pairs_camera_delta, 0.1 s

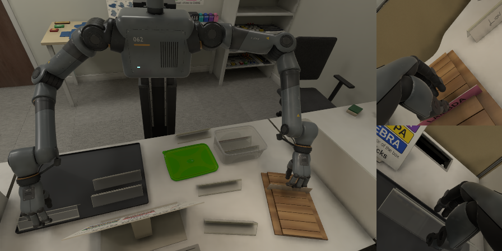R -516 320 741, -6 74 67, 29 66 -69, 42, tips 17 17 124, 26 76 125, 6 76 124, -13 40 66. L 427 231 854, -6 73 68, 7 -68 73, 16, tips 17 -31 124, 25 -63 124, 6 -63 125, -14 -63 121. Base. Camera 814, 7 -73 -68

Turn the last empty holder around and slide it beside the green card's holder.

R: position x=+0 y=-1 z=+0 index index_x=+0 index_y=+0 index_z=+0 middle middle_x=+0 middle_y=-1 middle_z=+0 ring ring_x=+0 ring_y=+0 ring_z=+0 | L: position x=+26 y=+7 z=+8 rotation rx=-0.5 ry=+0.3 rz=+0.2 grip=+1 thumb thumb_x=+0 thumb_y=-1 thumb_z=+0 index index_x=+0 index_y=+0 index_z=+0 middle middle_x=+0 middle_y=+0 middle_z=+0 ring ring_x=+0 ring_y=+0 ring_z=+0 | base forward=+0 left=+0 turn_left=+0.0
